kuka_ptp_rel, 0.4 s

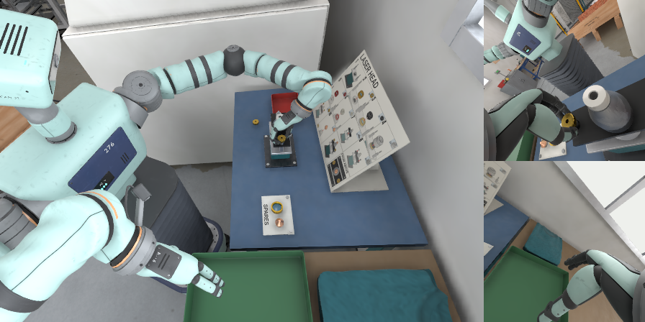R joints 118 71 -77 117 -125 99 -136, 480 -138 351, 0 0 -100, 100 0 0, 81, tips 13 -10 103, 18 89 104, 3 90 105. L joints 69 71 -55 73 -108 134 19, 475 352 158, -1 0 -100, 68 73 -1, 21, tips 12 -23 105, 18 -57 105, 4 -56 105. Torso joints 226. Base. Camera 636 -160 801, -32 48 -82, 91 41 -11

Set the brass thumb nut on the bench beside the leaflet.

R: PTP_REL {A1 0.11, A2 -0.06, A3 0.00, A4 -0.16, A5 0.05, A6 0.07, A7 -0.13}
L: PTP_REL {A1 -26.86, A2 2.87, A3 33.27, A4 16.40, A5 6.88, A6 -30.45, A7 62.36}
L: GRIP(6.3)
